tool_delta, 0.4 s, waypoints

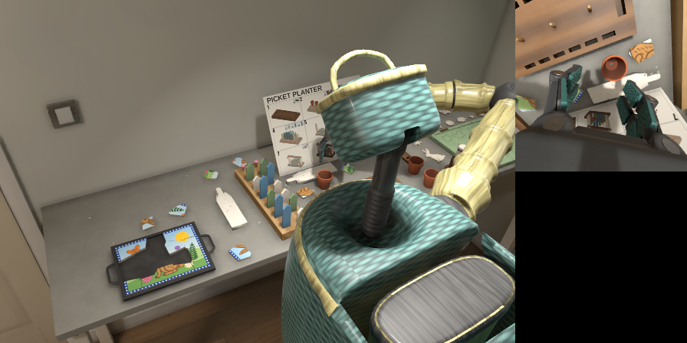R 262 934 1231, 0 100 -1, -98 0 19, 71. Base. Camera 1057, 0 63 78, 100 1 0

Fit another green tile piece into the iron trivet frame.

R408439563501499531500 B500500500
